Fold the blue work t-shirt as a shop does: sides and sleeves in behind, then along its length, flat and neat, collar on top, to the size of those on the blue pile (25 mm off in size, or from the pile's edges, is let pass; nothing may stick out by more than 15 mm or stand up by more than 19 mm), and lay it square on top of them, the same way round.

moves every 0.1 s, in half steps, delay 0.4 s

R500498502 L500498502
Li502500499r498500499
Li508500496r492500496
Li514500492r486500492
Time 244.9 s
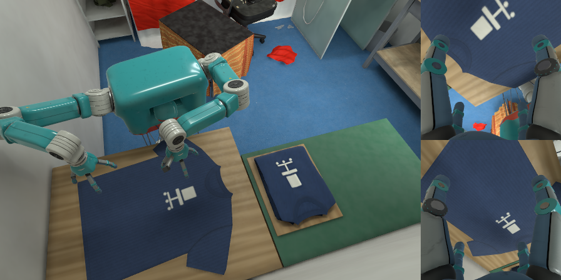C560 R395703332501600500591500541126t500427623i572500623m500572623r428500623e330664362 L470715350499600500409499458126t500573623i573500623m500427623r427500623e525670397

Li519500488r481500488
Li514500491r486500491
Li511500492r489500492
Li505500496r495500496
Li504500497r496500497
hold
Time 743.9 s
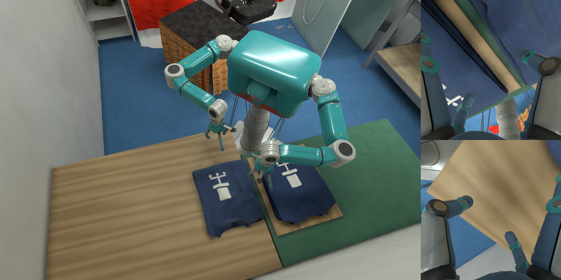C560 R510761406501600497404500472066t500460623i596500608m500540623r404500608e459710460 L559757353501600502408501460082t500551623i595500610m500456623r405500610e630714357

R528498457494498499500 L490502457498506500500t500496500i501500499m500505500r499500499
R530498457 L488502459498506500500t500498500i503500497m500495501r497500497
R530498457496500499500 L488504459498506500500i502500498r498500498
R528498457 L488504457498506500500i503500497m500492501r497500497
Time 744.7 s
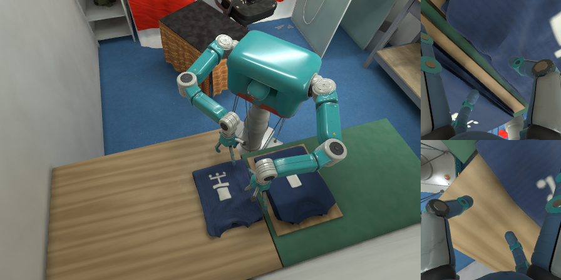C560 R523761387503600492404500470066t500460623i596500608m500540623r404500608e475710447 L553759334501600500405501469062t500539623i593500611m500464623r407500611e621713358

R525508464 L491508465496500501500
R522506468496500501500 L491506469i506500495r494500495
R516504473 L492506477498500498500
R511502480498500498500 L495504482498500498500i503500497r497500497
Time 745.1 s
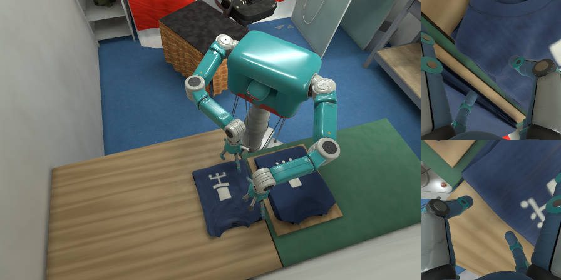C560 R530762376503599490404500471066t500460623i596500608m500540623r404500608e487710440 L550762323501600499405500470066t500540623i592500612m500461623r408500612e612713359

R508500489 L496502488i502500498r498500498
R507498493 L499500494
R504498497498500500500 L502498498i502500498r498500498
Li503500497r497500497
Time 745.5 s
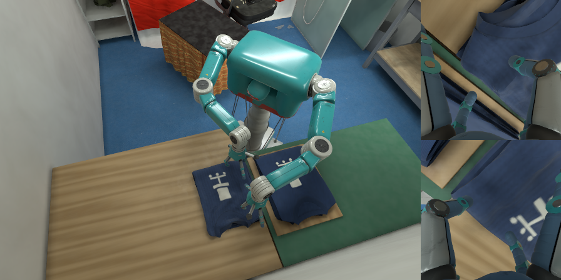C560 R534764370503599488404500471066t500460623i596500608m500540623r404500608e493711438 L549764317501600498405500470066t500540623i595500610m500460623r405500610e607713361

L500496502
hold
hold
R500500502 L500502502
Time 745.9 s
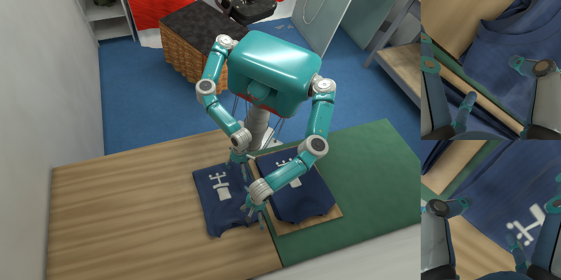C560 R535765368504599487404500471066t500460623i596500608m500540623r404500608e496711437 L548765315501600497404500470066t500540623i594500610m500460623r406500610e604713362

R498506502 L498506500
R498514502 L498514500
R498518502502500502500 L496518501500500502500
R499522504 L496522501
R501522504 L498520500502500502500
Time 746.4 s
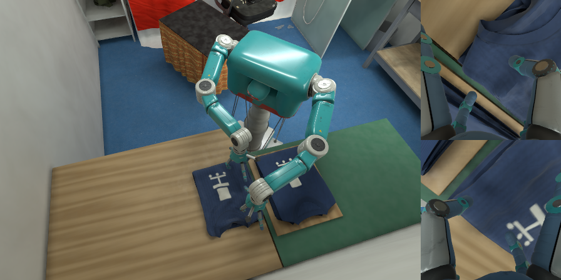C560 R535765368504599487404500471066t500460623i596500608m500540623r404500608e496711437 L548765315501600497404500470066t500540623i594500610m500460623r406500610e604713362

R499522504 L498520502
R499520504 L496520503
R498514502 L498516500
R498508502502500500500 L498508500
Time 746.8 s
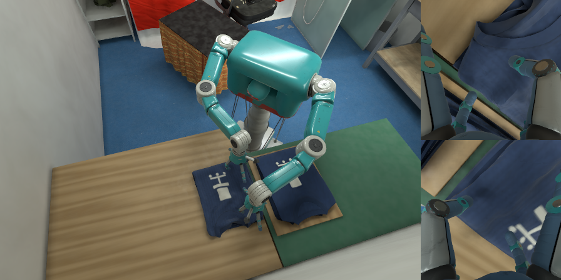C560 R534770368503599488404500471066t500460623i596500608m500540623r404500608e496714437 L547770315500600497404500470066t500540623i594500610m500460623r406500610e602715363

R500504502
L500498502
hold
hold
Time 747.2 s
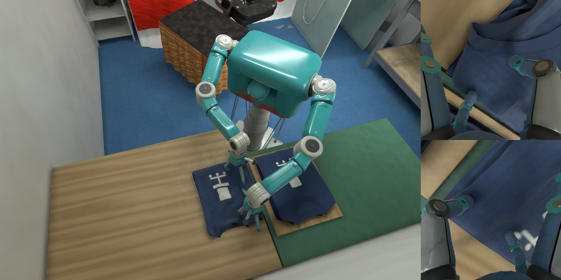C560 R534774368504599488404500471066t500460623i596500608m500540623r404500608e495716438 L546774315500600498405500470066t500540623i594500610m500460623r406500610e601717364

hold
R500498502 L500500502
R502506500 L500506502
R502514500 L502514502
R502516500 L502516500
R502514498 L500514500
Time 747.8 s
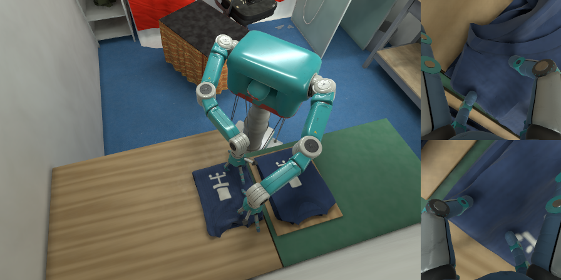C560 R534775368504599489404500471066t500460623i596500608m500540623r404500608e496716438 L546775315500600498405500470066t500540623i594500610m500460623r406500610e601717364

R500510500 L500510502
R500508500
R500506500500500502500
L500506500
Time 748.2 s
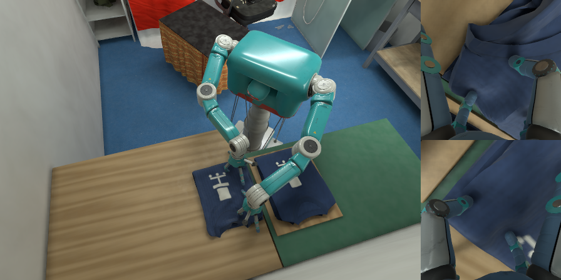C560 R534778368504599489404500471066t500460623i596500609m500540623r404500608e497718438 L546778315500600498405500470066t500540623i594500610m500461623r406500610e600719364

Rt500500501
Lm500499501
hold
hold
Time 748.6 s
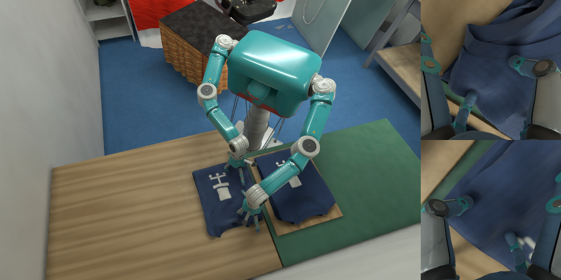C560 R534778368505599489404501470066t500460623i596500608m500540623r404500608e497718438 L546778315501600498405500470066t500540623i594500610m500461623r406500610e599719365

hold
Rt500505501m500495500 Lt500495500i502500498m500504501r498500498
Rt500505500
Rm500495500 Lt500495500m500504501
R498506498t500505500m500495500 L500508500t500495500m500504500
Rt500505500m500494500 Lt500495500m500505500
R498504500m500494500 L500506500t500495500
Rt500501500m500494500 Lt500495500
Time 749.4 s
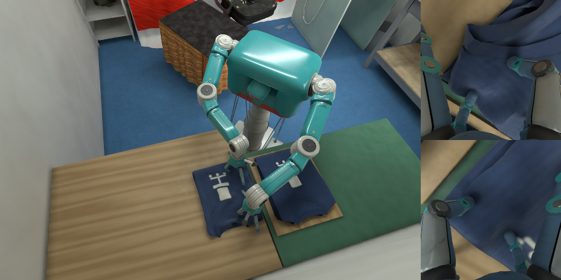C560 R534778368505599489405501470062t500462623i596500608m500538623r404500608e497718438 L546778315501600498405500470061t500537623i594500611m500462623r406500610e599719365

R496506501t500499500m500494500 Lt500495500
Rm500494500 Lt500495500m500504501
R498506500m500494499 Lt500495500m500499501
Rm500493499 L500508500t500495500
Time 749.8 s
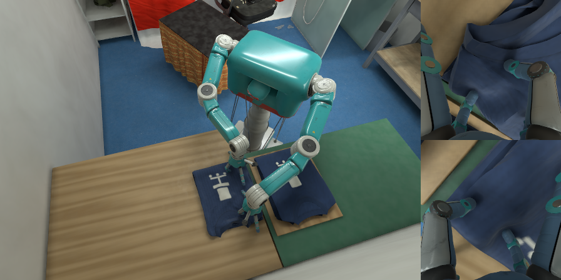C560 R534778368505599489405501470054t500465623i596500608m500532624r404500608e497718437 L547778315501600498405500470054t500532623i594500611m500464622r406500611e599719365

Lt500494500
Rm500494500 L500506500t500494500
Rm500495500 Lt500494500
Rm500495500 Lt500494500
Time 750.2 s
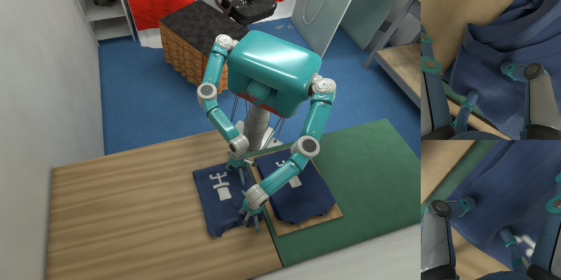C560 R534778368505599489404501470050t500463623i596500608m500527624r404500608e497718438 L547778315501600498405500470049t500527623i594500611m500464623r406500611e599719365

Rm500494499 Lt500494499
Rm500494499 Lt500494499
Rm500494499 Lt500494499
Rm500494500 L500508500t500495500
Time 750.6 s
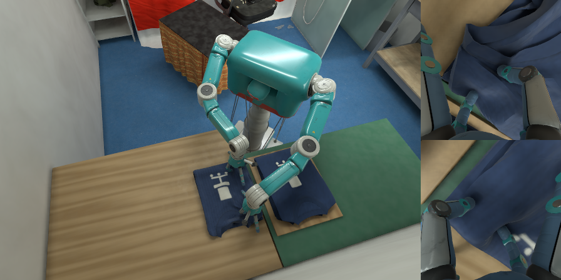C560 R534778368505599489404501470044t500463623i596500608m500521624r404500608e497718438 L546778315501600498405500470043t500520624i594500611m500463623r406500611e599719365

Rm500494500 Lt500495500
Rm500494499 Lt500495500
R500508500m500493499 L502506500t500494500
Rt500500501m500493499 Lt500494500
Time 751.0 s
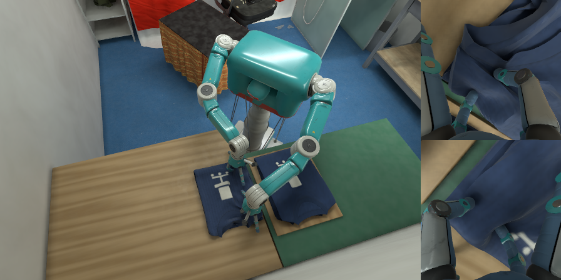C560 R534778368505599489404501470040t500463623i596500608m500517623r404500608e497718438 L546778315501600498405500470036t500513623i594500611m500463623r406500611e599719365

R500506502m500493499 L502508500502500502500t500494499
Rm500493499 Lt500493499
Rm500493499 L500506500t500493499
Rm500492501 Lt500494497m500506499
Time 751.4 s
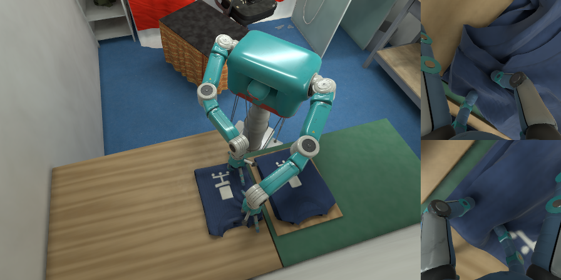C560 R534778368505599489404501470037t500463623i596500608m500513624r404500608e497718437 L546778315501600498405500470032t500509624i594500611m500463623r406500610e599719365

R500506500m500491501 Lt500484488i500500499m500527492r501500500
Rt500502500m500490499 Lt500475477i497500502m500542479r503500502
Rt500515496i498500502m500479484r502500502 L500506500t500475475i495500504m500543473r505500504
R502506502t500528489i496500504m500465465r505500504 Lt500479480i495500503m500535477r505500503
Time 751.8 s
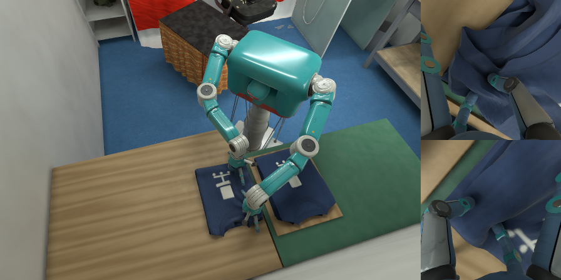C560 R534778368505599489404501470032t500463623i596500608m500508625r404500608e497718438 L546778315500600499404500470026t500502624i594500610m500463623r406500610e598719365

Rt500536482i495500504m500459451 Li497500502r504500503
Ri494500505m500467465r505500504 L502504500t500480481i498500501m500535478
R500504502i495500504m500470469r505500504 L502506500498500500500t500479480m500536477r503500502
R500506502i495500504m500470467r505500504 Lm500536476
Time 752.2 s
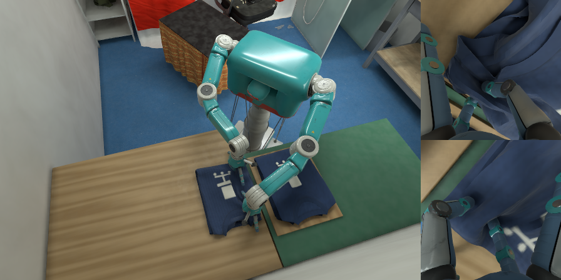C560 R534778368504599489404501470013t500467622i596500609m500494621r404500609e497718437 L546779315500600499404500470002t500492616i588500615m500476619r410500614e598719365

Ri495500504m500470465r506500504 Li503500498
Rr506500504 Lt500479479i503500498
Rm500470464r506500504
Rr506500503
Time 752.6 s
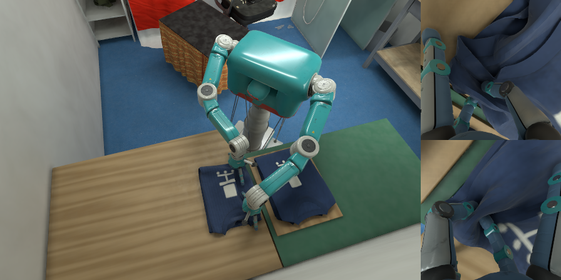C560 R534778368504599489404501471004t500469622i590500614m500487617r410500613e497718437 L546779315500600499404500471002t500491618i582500619m500476620r413500616e599719365

Rr504500502
hold
Rr503500502
Rr503500502
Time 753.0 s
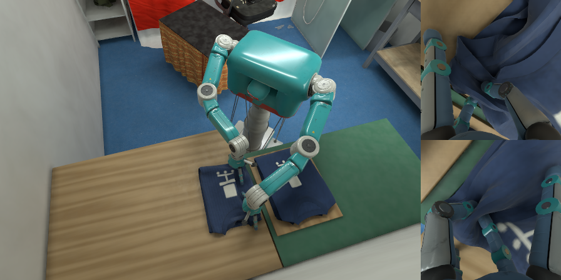C560 R534778368504599488404501471004t500469622i586500617m500486618r416500618e497718437 L546779315500600499404500471002t500491618i582500620m500476620r413500616e599719365

Rr503500501
Rr501500500
hold
Rr502500501
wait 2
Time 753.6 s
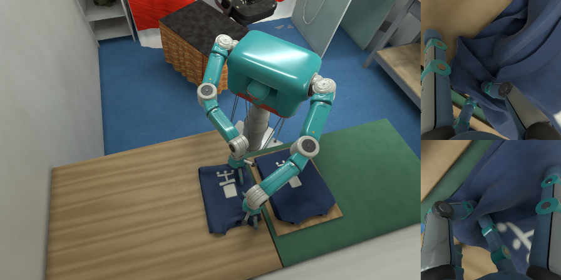C560 R534778368504599488404501471004t500469622i585500617m500486618r423500621e497718437 L546779315500600499404500471002t500491618i582500620m500476620r413500616e599719365

R505504503 L504504499
R507498503 L506498501
R509492503498498500500 L508492501
R513484504 L512484502496500499500m500537475
R515476504498500498500 L514476502
R517472504498500498500t500533482 L515472504496500499500
R515472504498500498500 L513472506
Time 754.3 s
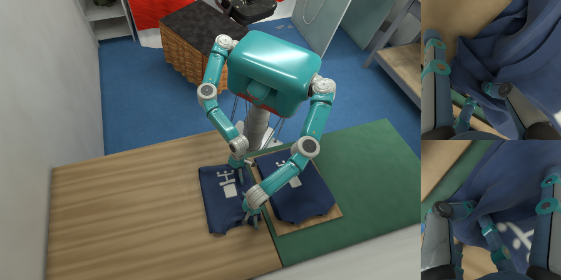C560 R534778368504599489404501471004t500468622i585500617m500486618r424500622e497718437 L546779315500600499404500471002t500491618i582500620m500476620r414500617e600719364

R515472504497500496500 L517472506496500499500
R517474504497498496500 L519472505
R519474503497498496500 L519474505496500501500
R519474505497500494500 L517476508494500503500
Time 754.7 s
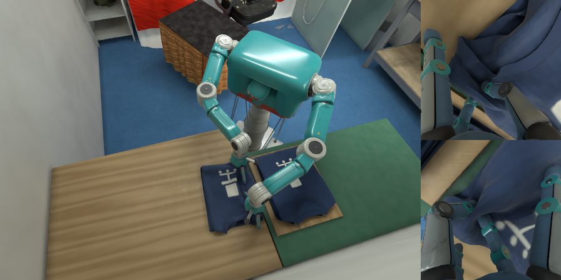C560 R537774368505599487405501470004t500468622i585500617m500486617r424500622e497716437 L549774315501600496404500471002t500491618i582500619m500476620r417500619e605718362

R521476507497500494500 L519476507494500503500
R521478507497500494500 L521476507494500501500
R523478507497500494500 L523476507494500501500
R521480507497500494500 L523478507494500501500
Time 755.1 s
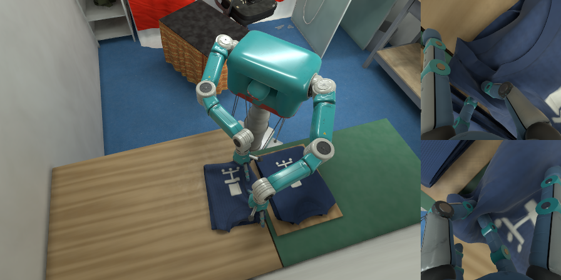C560 R540768369508599485405503469004t500468622i585500617m500486617r424500622e496714437 L552769316501600493404499471002t500491618i582500619m500476620r417500619e612715360

R521482507497500496500 L521482507
R517484506497500496500 L517486508496500501500
R513488504 L513488504
R509492503500500498500 L510492502
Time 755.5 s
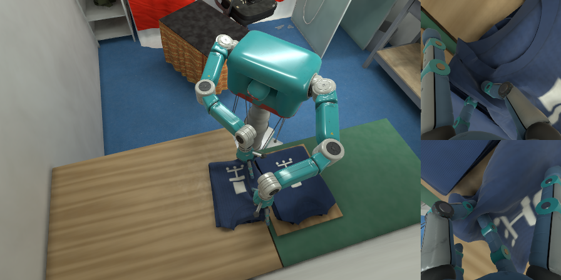C560 R545764370512598483405507469003t500468622i585500617m500485617r424500622e495712437 L557764317500599488404497471002t500491618i582500619m500476620r417500619e620713358

R507494503 L507494503
hold
hold
hold
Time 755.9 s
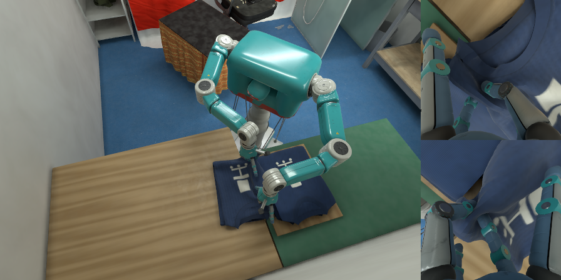C560 R548761371515597482405509469003t500468622i585500617m500485617r424500622e495711437 L560761318500599485404495471002t500491618i582500619m500476620r417500619e626712357

R500498502 L500498500498500502500
hold
hold
hold
hold
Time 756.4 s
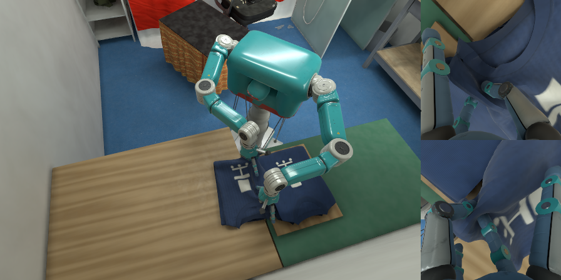C560 R549761371516597482405509469003t500468622i585500617m500485617r424500622e496711437 L561761318500599486404496471002t500491618i583500619m500476620r417500619e627712357

hold
hold
L500496502
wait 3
R504496501 L505496503
R509494503500500498500 L509494505
R515492506499500496500 L517492506498500502500
R519492507499500496500 L519490507496500503500
R521492507499500496500 L521490507496500503500
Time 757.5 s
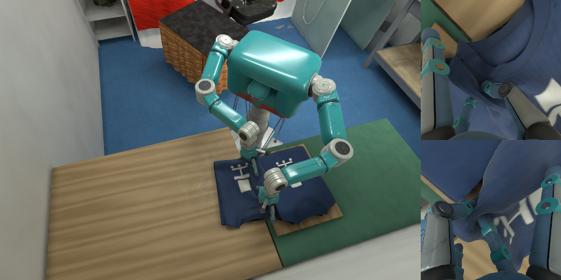C560 R549761371516597482405509469003t500468622i585500617m500485617r424500622e495711437 L561761318499599485404494471002t500491618i583500619m500476620r417500619e627712357

R521490505499500494500 L521490507496500503500
R521490505 L521490507497500505500
R519492505499500496500 L519490505497500505500
R515492504499500496500 L517492504
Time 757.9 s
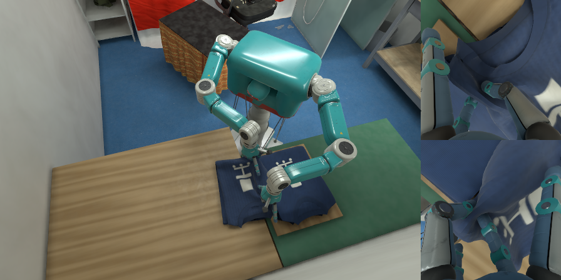C560 R551760371518597482406511469003t500468622i585500617m500485617r424500622e496711437 L564760319498599483404493471002t500491618i583500619m500476620r417500619e631711357

R509494503 L511494504498500500500
hold
R502496502
hold
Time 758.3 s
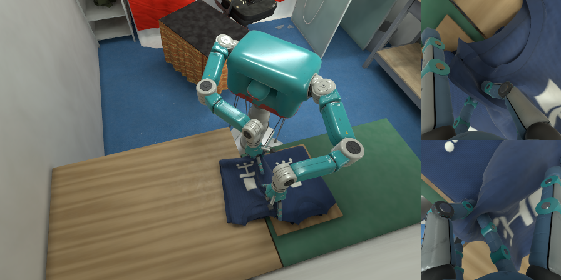C560 R556758372521596482406514469003t500468622i585500617m500485617r424500622e497711437 L568758320495598481405490471002t500491618i583500619m500476620r417500619e638711357

hold
hold
R503496504 L507496503
R507496503500500498500 L511496504
R510496502 L517498506498500502500
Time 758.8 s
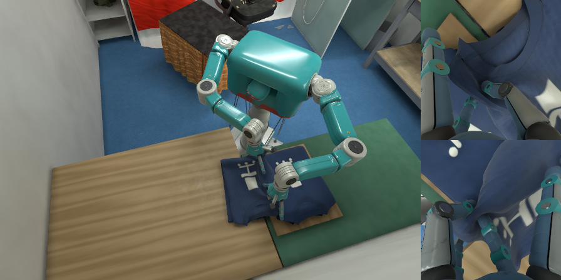C560 R557758372522596482406515469003t500468622i585500617m500485617r424500622e498711437 L569758320495598480405489472002t500491618i583500619m500476620r417500619e639710357

R515496504498500498500 L524498509
R517496506497500496500 L530496510498500500500
R517496506 L532496511496500501500
R517496506499500496500 L532498511
R519496505 L532496509498500502500
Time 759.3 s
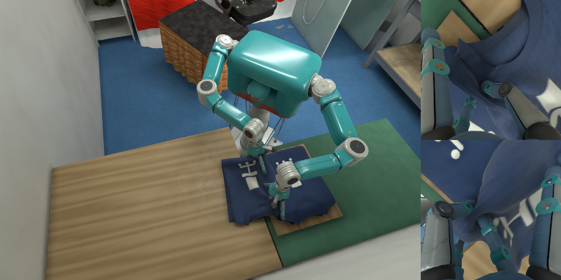C560 R558758373523596482406516469003t500468622i585500617m500485617r424500622e498711437 L571758321495598479405489472002t500491618i583500619m500476620r417500619e642710357

R519496505500498498500 L530496510498500500500
R517496506497498496500 L532498511498500500500
R517496506 L530498512498500500500
R515496504 L526498510498500500500
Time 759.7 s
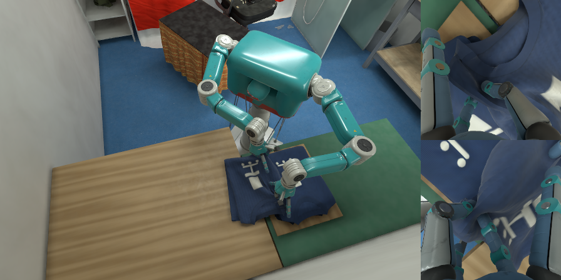C560 R562758373525595480407518469003t500468622i585500617m500485617r424500622e499712436 L578758323494597477405488472002t500491618i583500619m500476620r417500619e649710358

R510496502500500498500 L519496507498500500500
R507496503 L513496504
hold
hold
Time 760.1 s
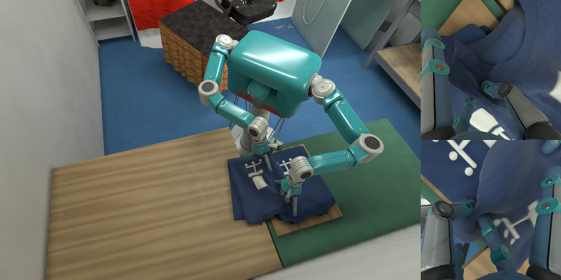C560 R565757374527594480407520468003t500468623i585500617m500485617r424500622e500712436 L584758325494597476405487472002t500491618i583500619m500476620r417500619e656709360

hold
hold
hold
hold
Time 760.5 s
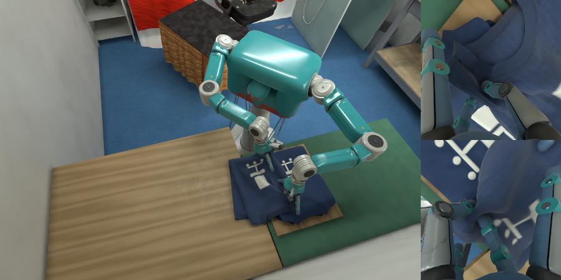C560 R567757374528594480408521468003t500468623i585500617m500485617r424500622e500712436 L587758325493597475405486472002t500491618i583500619m500476620r417500619e659708361

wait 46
R502498502 L504498501500500502500
R502500502 L505502503501500506500
R503504504 L507506503503502508500
R503506504 L509510503503502510500
R502506502 L510512502504500512500
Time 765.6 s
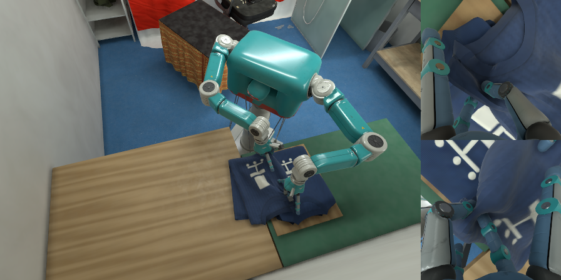C560 R567757374528594480408521468003t500468623i585500617m500485617r424500622e500712436 L587758325493597475405486472002t500491618i583500619m500476620r417500619e660708361

R505506503 L511514504506502513500
R505508503 L511512504506502513500t500478478
R503508504500502500500 L511512504506502513500
R502506502 L511512504506502511500
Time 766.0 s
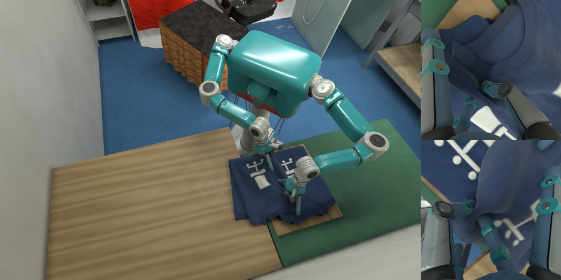C560 R567759375528594480408521468003t500468623i585500617m500485617r424500622e500713436 L588760326488597477406482473002t500491618i583500619m500476620r417500619e662709363

R502506502 L509512505506502511500
R503504504 L507508503
R500502502 L506506501501500504500
hold
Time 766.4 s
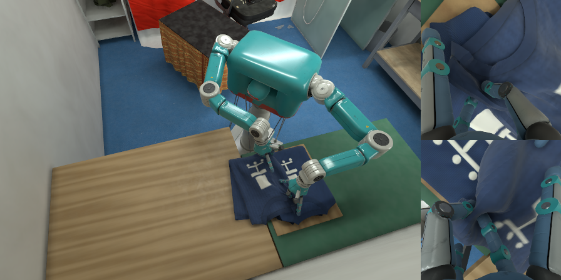C560 R568761375528594480407521469003t500468623i585500617m500485617r424500622e501714436 L590763326478596481407474473002t500491618i583500619m500476620r417500619e668710365

hold
L502502502500500500500
hold
hold
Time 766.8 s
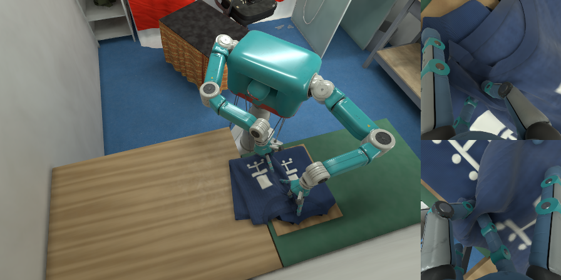C560 R568762375528594480407521469003t500468623i585500617m500485617r424500622e501715436 L591765327473595484409469473002t500491618i583500619m500476620r417500619e671710366

L504500501i502500498
L506500501t500487487i504500497m500531482r496500497
R502498502 L509500503t500509499i510500493m500513495r493500495
L509500503t500532505i510500493m500495502r488500491
L509498503t500536505i513500489m500488503
L509496505t500533502i508500493m500484504r492500493
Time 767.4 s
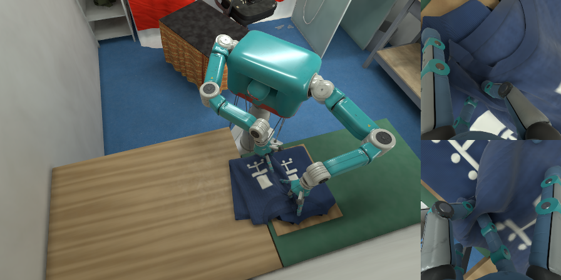C560 R568762375528594480407521469003t500468623i585500617m500485617r424500622e501715436 L591765327472595484409469473002t500491618i583500619m500476620r417500619e671710367

L509496505502500500500t500518500i506500495m500488503
L511498504t500506500i503500497m500490502r497500497
L511498504i503500497m500490502
L513498504m500490502r497500497
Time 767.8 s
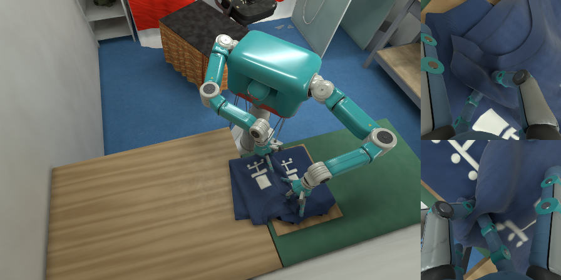C560 R568762375528594480407521469003t500468623i585500617m500485617r424500622e501715436 L593766327472595484409469473028t500517623i591500613m500476621r408500612e672709367

L513498504m500490502r497500497
L513498504m500490502
L513500506
L515500506
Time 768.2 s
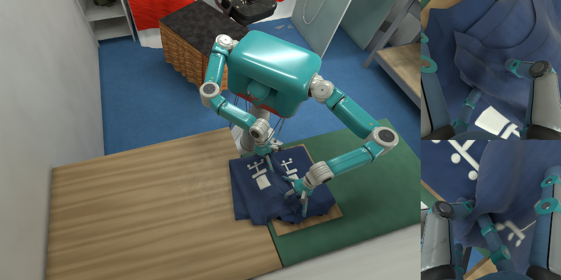C560 R568762375528594480407521469003t500468623i585500617m500485617r424500622e501715436 L595765328472595485409469473051t500534623i595500609m500469622r407500611e674708369

L519498505m500491502
L521498507
L519500507
L517500506
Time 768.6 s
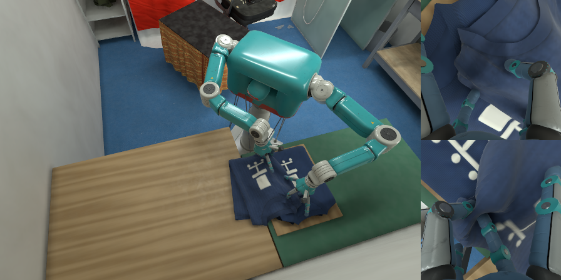C560 R568762375528594480407521469003t500468623i585500617m500485617r424500622e501715436 L597765329472595485409469473052t500533623i596500608m500468623r407500612e676707370

L513496504502500498500
L507492503501500496500m500493501
L502486502501500496500
L498478502503502493500m500502499
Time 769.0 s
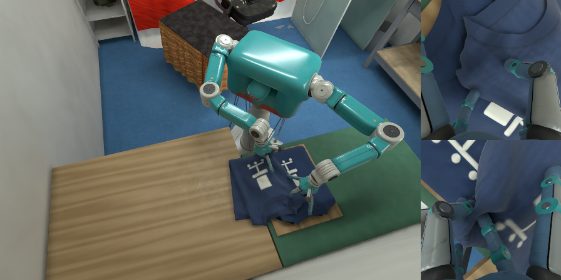C560 R568762375528594480407521469003t500468623i585500617m500485617r424500622e501715436 L600764330472595484409469473054t500533623i596500608m500466623r407500612e679705372

L497470505503500493500m500506499
L495466505503500493500m500506499
L495462507503500493500
L495460505503500493500
